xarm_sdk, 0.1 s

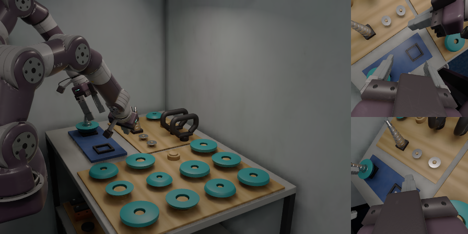R 489 179 92, 36 59 -72, 70 -68 -21, 0. L 400 259 150, 29 -28 -92, -70 -72 0, 84. Base. Camera 24 -967 579, 48 81 -33, 86 -51 1
right.set_servo_cartesian([489.1, 179.2, 92.4, -164.1, -41.1, 35.0])
right.set_gripper_position(0)
left.set_servo_cartesian([400.5, 259.1, 149.5, 179.9, -23.5, -44.1])
left.set_gripper_position(758)
base.move(0.0, 0.0, 0.0)

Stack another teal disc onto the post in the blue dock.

right.set_servo_cartesian([496.2, 122.9, 87.5, -164.4, -39.3, 31.2])
left.set_servo_cartesian([413.0, 209.6, 131.4, 179.6, -24.2, -48.0])
